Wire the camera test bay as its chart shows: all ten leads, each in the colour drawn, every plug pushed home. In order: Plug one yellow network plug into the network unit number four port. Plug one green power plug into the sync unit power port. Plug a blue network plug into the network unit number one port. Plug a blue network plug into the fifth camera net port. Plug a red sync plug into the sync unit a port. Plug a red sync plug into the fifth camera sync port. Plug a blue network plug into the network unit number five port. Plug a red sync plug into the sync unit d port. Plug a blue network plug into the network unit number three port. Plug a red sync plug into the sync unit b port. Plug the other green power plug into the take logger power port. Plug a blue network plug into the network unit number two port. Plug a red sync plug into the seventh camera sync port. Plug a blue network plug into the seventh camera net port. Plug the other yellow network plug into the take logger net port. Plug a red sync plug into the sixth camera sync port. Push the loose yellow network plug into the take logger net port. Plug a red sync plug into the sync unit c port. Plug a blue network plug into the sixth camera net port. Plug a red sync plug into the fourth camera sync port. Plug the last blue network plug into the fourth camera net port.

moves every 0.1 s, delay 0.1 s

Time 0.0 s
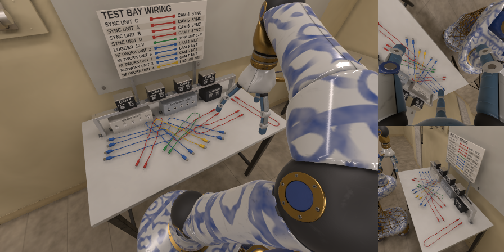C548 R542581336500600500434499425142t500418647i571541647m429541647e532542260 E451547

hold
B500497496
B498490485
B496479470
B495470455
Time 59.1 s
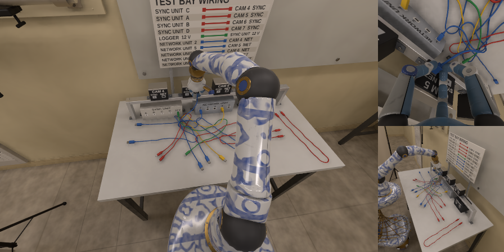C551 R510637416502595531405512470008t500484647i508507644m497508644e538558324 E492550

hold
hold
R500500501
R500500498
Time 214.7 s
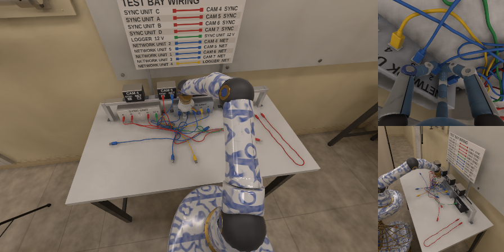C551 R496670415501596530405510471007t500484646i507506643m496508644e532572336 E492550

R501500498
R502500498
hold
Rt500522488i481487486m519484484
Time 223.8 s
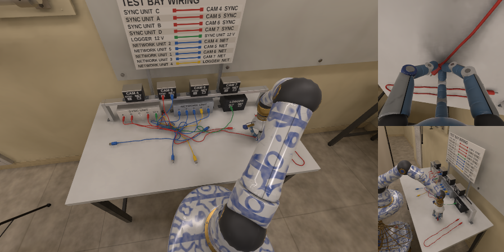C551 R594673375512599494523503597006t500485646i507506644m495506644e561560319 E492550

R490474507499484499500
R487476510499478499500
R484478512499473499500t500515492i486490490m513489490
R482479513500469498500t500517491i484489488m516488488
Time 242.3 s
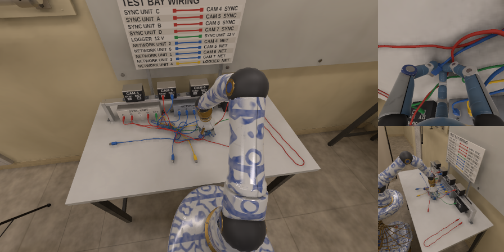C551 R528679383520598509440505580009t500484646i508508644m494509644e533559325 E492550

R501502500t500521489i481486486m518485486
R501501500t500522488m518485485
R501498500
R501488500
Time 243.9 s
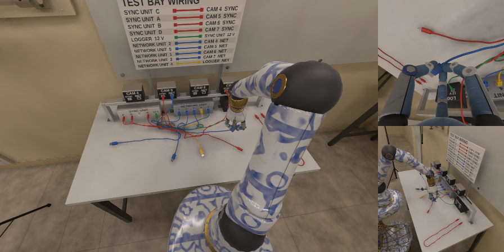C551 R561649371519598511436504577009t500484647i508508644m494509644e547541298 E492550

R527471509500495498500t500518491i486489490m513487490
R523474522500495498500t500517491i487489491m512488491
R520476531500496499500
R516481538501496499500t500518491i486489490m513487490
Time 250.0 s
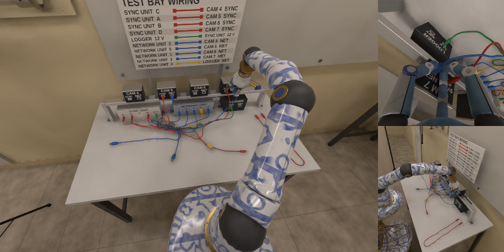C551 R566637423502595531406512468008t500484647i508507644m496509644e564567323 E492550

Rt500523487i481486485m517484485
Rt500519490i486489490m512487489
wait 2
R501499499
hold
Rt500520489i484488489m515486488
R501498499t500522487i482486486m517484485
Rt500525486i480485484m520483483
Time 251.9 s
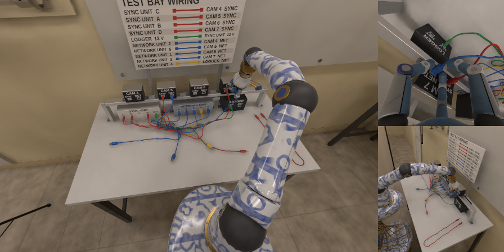C551 R566637423502595532406512468027t500478647i518512646m485513646e564566323 E492550

R499500500m488498502
R500494493i506499501
R502485484m489499502
R503480475499502500500t500498500i507500500m490501501
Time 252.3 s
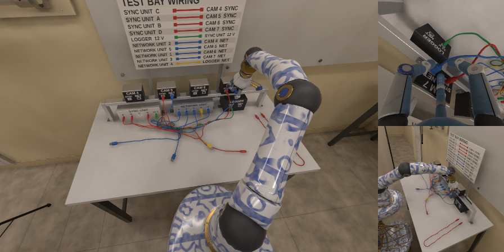C551 R566634419502595532406512468034t500478647i523512647m475510647e565563319 E492550

R502479469498504500500i503500500m501502500
R498483467496508501500t500498500i497501499m505501499
R495489466494513501500i495500499m507501499
R490496468493520501500
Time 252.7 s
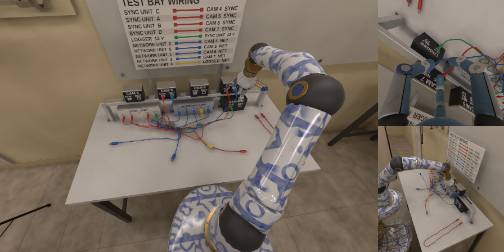C551 R566627406504596528403511478035t500476647i523512647m477512647e562553309 E492550

R486502470491526501500
R483507473490529502500i499500500
R483510476490531504500
R483511477491532504500
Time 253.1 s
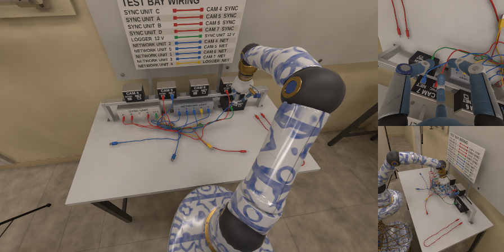C551 R561629395510598515401508511033t500476647i521512646m479513647e556549307 E492550

R483511478492532505500
R482511479494532505500
R483512480495532505500e496498499
R483513481496532504500
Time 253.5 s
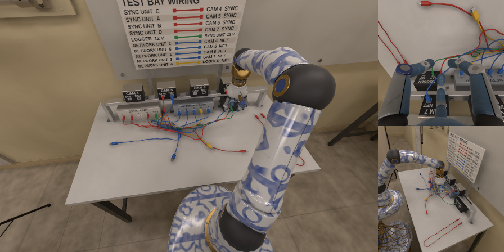C551 R552634385506600501419504559033t500476647i521512647m479513647e551547307 E492550

R483514481498532504500
R481514482499532503500
R482514483500532502500
R482514485500532500500
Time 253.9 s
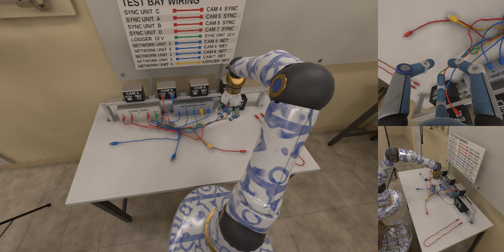C551 R545640379502600498449503586033t500476647i521512647m479513647e548546306 E492550

R482514485501531499500
R482514487501530497500
R483513488500529496500
R483514490499528496500
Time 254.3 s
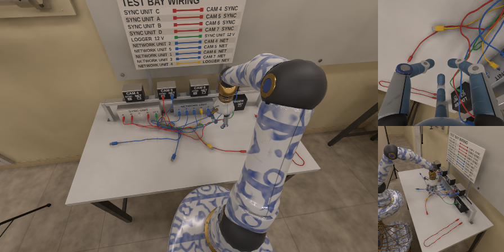C551 R538646373504600498492502600033t500476647i521512647m479513647e543543304 E492550

R483514491499528495500
R483515493498528494500
R482516494497528494500
R483518496497527494500
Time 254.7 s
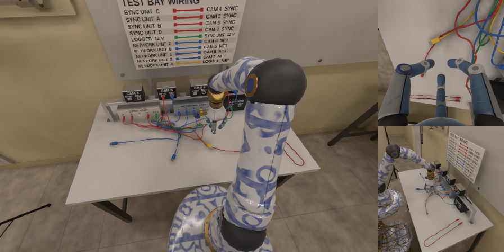C551 R531652369510599493532504595033t500476647i521512647m479513647e536544307 E492550

R485521496497525495500
R489523497497520496500
R493523497498514497500e497512516
R497519497499508499500e500509512
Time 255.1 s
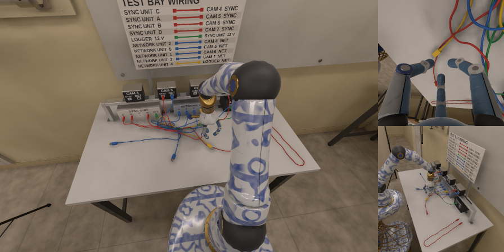C551 R525662367514598484563504578033t500476647i521512647m479513647e531550316 E492550

R500514497e500506507
R501509498500500500500e500503503
hold
hold
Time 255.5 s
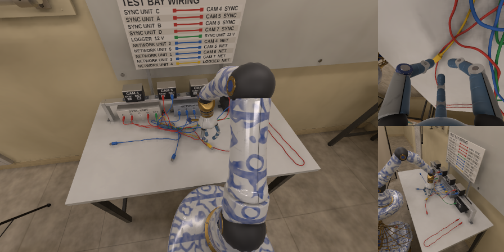C551 R525666367513598483564504576033t500476647i521512647m479513647e531552318 E492550

hold
R502512497
R505523494499499500500
R505525494
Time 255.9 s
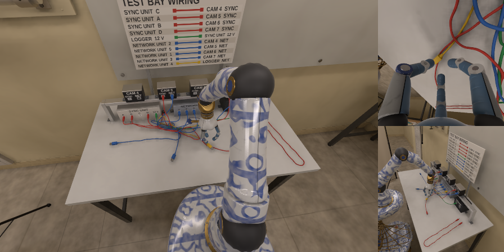C551 R526671366513598483564505577033t500476647i521512647m479513647e531554320 E492550

R504519496500499500500
R502512497
R501507498t500503500i498499500m502498500
R501504499t500505500i496498500m504497500
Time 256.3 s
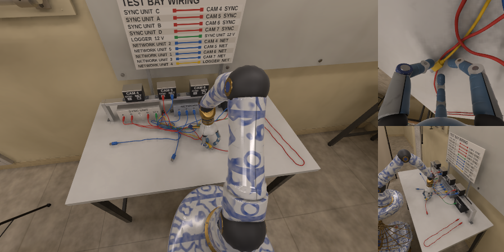C551 R527677364514597482563505577032t500477647i521512647m479512647e531556322 E492550

R500503500t500505500i496498500m504497500
R500503500t500505500i496498500m505497500
R500503500t500505500i496498500m505498500
R500504500t500505500i496498500m505497500
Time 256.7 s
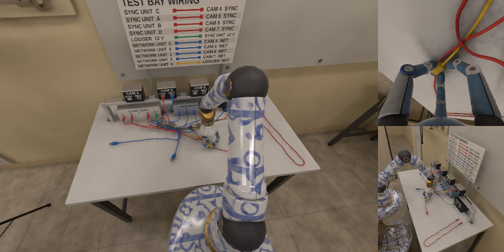C551 R527678364514598483563505577021t500482647i516509646m483509647e531556323 E492550

R500504500t500503498i499499499m503497498
Rt500510496i491494496m511493494
Rt500516492i485491492m518489489
Rt500517492i483489491m519488489
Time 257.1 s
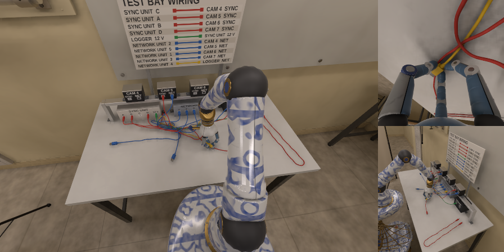C551 R527679364514598483563505577012t500484647i511508644m491509645e531557323 E492550

Rm515488490
hold
Rm510488492
hold
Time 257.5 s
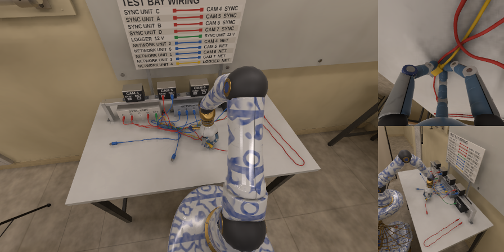C551 R527679364514598483563505577010t500484647i510508645m495509643e531557323 E492550

hold
R501503499
hold
R500504499
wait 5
R501502499t500519490i483488488m513487489
R501501499t500522488i480486485m516485486
Ri479486485
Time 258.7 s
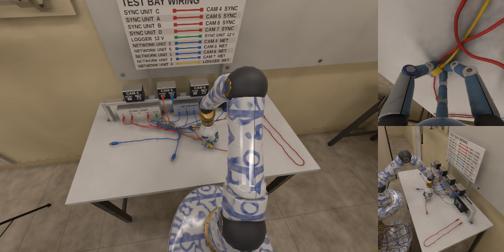C551 R527679364513598483563505577009t500484647i510508644m495509643e531557323 E492550

R500498499m516484486
R500489499
R501479500500499500500t500520489i482488487m514486489
R505475501500496500500t500517492i487490491m509489493
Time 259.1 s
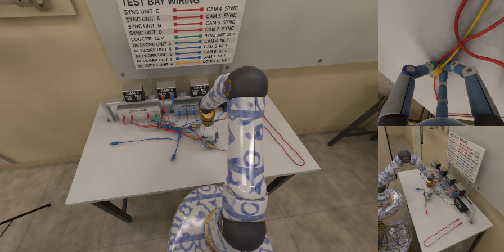C551 R527676364514598483563505577009t500484647i509507644m496509643e531554320 E492550

R510477503500491500500
R517483505500485500500
R523487507500479500500i486490491m510488492
R528491509500474500500t500518491i485489490m511488491
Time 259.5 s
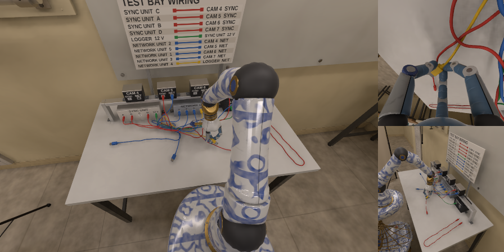C551 R531668365515598485553505585010t500484647i510507644m495509643e533551317 E492550

R531494510501472500500t500520489i482488488m514486489
R535495512501472500500t500522488i480487486m516485487
R536496514500473500500t500523487i479486485m517484486
R538497518500475500500
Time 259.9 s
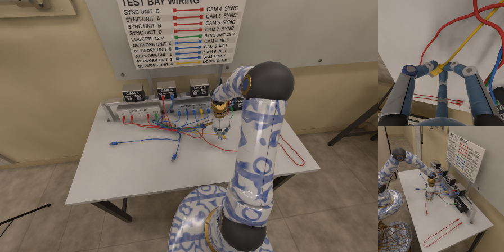C551 R546665370520598493512504599009t500484647i510507644m496508643e541550314 E492550

R540499521500476500500
R542499523501478500500e526509504
R542499523501479499500e526510504
R538499521501482499500
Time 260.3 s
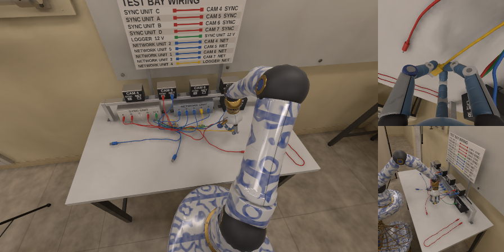C551 R563664379520598500479505598009t500484647i510507644m496508643e551554316 E492550

R532499518500484499500
R524499513500488500500
R516499509501493500500
R507500504501497500500t500521488i481487486m514486488
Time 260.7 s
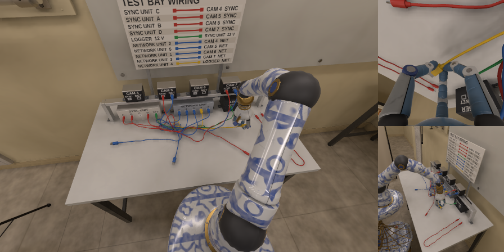C551 R575664386520598504459505591009t500484647i510507644m496508643e557557317 E492550

Rt500520489i483488488m512487489
Rt500517491i486490491m509488492
Rt500519490i483489489m512487490
R503499498500499499500t500522488i480487486m516485487
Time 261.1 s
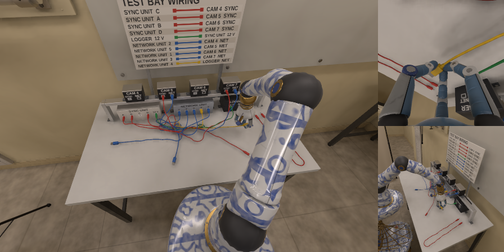C551 R576664387520598505458504591009t500484647i510507645m496509643e558557317 E492550

R512499489500494499500t500523487i479486484m517484486
R522499480500489499500t500521489i481487487m514486488
R528499486501486498500t500523487i479486484m516484486
R528500500501485498500
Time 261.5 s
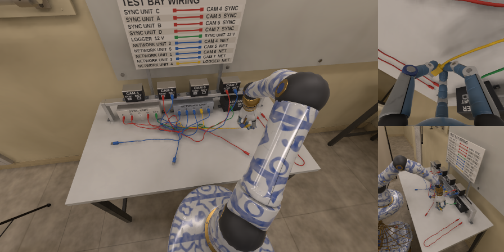C551 R582664382521598507449505586009t500484647i510508645m496509643e561554312 E492550

R524502519501486498500t500521489i482487487m514486488
R519503533501487498500t500518491i485489490m511488491
R513503541501489498500t500520489i482488488m513486489
R509503543501490499500t500522488i480486486m515485487
